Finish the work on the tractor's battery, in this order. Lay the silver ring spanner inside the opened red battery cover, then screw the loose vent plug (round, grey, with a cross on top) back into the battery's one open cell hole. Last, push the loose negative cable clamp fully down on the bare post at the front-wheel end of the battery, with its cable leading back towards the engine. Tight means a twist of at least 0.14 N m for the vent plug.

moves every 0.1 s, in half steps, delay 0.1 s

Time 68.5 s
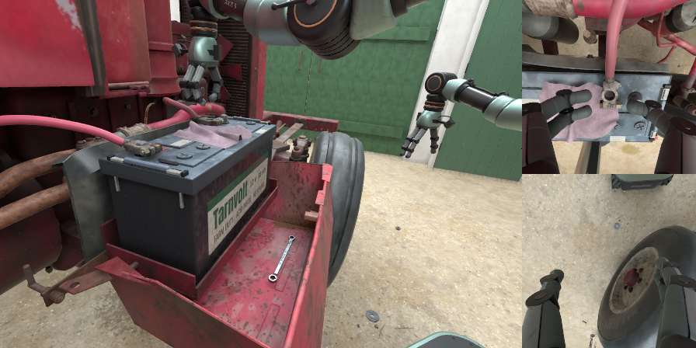C523 R648565479500600500408500461126t500425646i512574647m488574647e679520407 L466525417500600500537500593043t500531629i512470631m488470631e523482363

L501532496
L502526499
L504522499
L502516499
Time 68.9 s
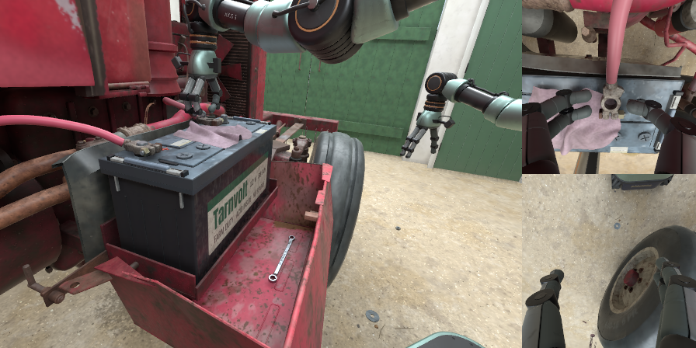C523 R648565479501600500408500461126t500425646i512574647m488574647e679520407 L466532417500600500536500593043t500531629i512470631m488470631e524483363

L503516497
L502510499
hold
hold
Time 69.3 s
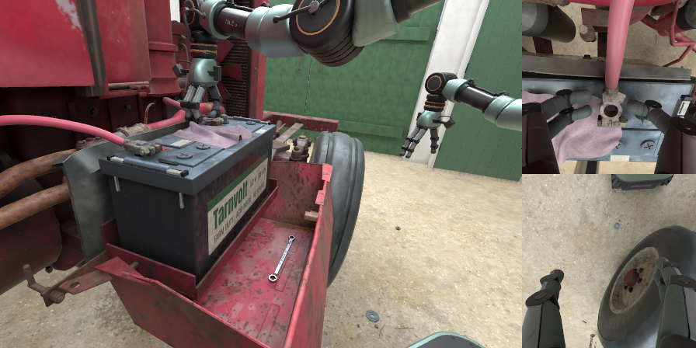C523 R648565479501600500408500461126t500425646i512574647m488574647e679520407 L466536417500600500536500593043t500531629i512470631m488470631e524484363

Lt500497500i500502500m500502500
Lt500494500i500505500m500505500
L503498497500498500500i500505500m500505500
Lt500496500i500505500m500505500
Li500505500m500505500
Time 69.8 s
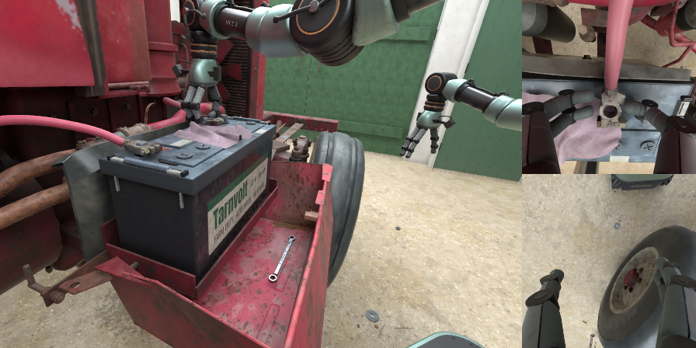C523 R648565479501600500408500461126t500425646i512574647m488574647e679520407 L466536417500600500536500593034t500526629i512475631m488475631e524484363

Lt500498500i500505500m500505500
Lt500498500i500505500m500505500
Lt500499500i500505500m500505500
Lt500502500i500505500m500500499
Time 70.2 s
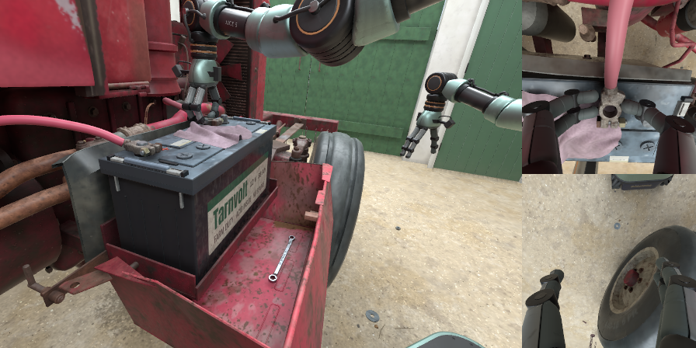C523 R648565479501600500408500461126t500425646i512574647m488574647e679520407 L466536417500600500536500593028t500524630i512480631m488479631e524484363

Li500505500m500499500
Li500505500
Lt500492497i500504497m500505498
Lt500485494i500508495m500511496
